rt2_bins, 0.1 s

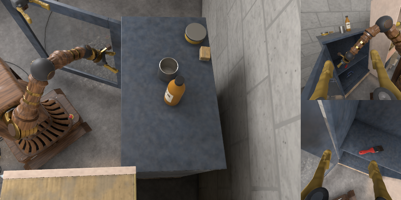R 602 -175 239, 58 -32 -74, -49 -87 0, 100. L 401 110 530, 25 -96 -12, -95 -27 14, 100. Camera 262 -775 1492, 27 22 -94, 76 -64 7

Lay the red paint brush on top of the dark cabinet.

0 129 125 124 128 128 124 0 128 128 128 128 128 128 0
